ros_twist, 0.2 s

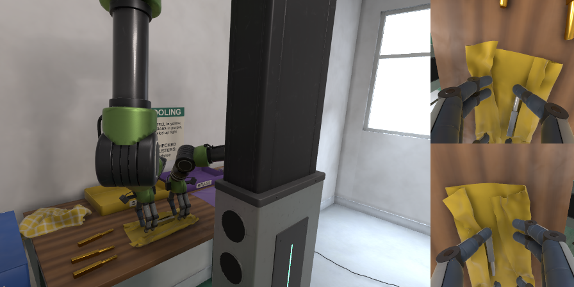R 327 -48 876, -10 0 -100, -100 0 10, 33, tips 0 -25 146, 12 24 147, -12 24 146. L 325 86 876, -10 0 -99, 99 1 -10, 32, tips 0 25 145, 12 -24 146, -12 -24 147. Base. Camera -428 457 1344, 73 -66 -21, -66 -75 4

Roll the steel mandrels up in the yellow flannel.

right_twist: {linear: {x: 0.000, y: 0.000, z: 0.000}, angular: {x: 0.00, y: 0.00, z: 0.00}}
right_gripper: {position: 0.033}
right_thumb: {thumb_x: 0.000, thumb_y: 0.000, thumb_z: 0.000}
right_index: {index_x: 0.000, index_y: 0.000, index_z: 0.000}
right_middle: {middle_x: 0.000, middle_y: 0.000, middle_z: 0.000}
left_twist: {linear: {x: -0.003, y: 0.000, z: 0.001}, angular: {x: 0.00, y: 0.00, z: 0.00}}
left_gripper: {position: 0.033}
left_thumb: {thumb_x: 0.000, thumb_y: 0.000, thumb_z: 0.000}
left_index: {index_x: 0.000, index_y: 0.000, index_z: 0.000}
left_middle: {middle_x: 0.000, middle_y: 0.000, middle_z: 0.000}
cmd_vel: {linear: {x: 0.000, y: 0.000}, angular: {z: 0.00}}
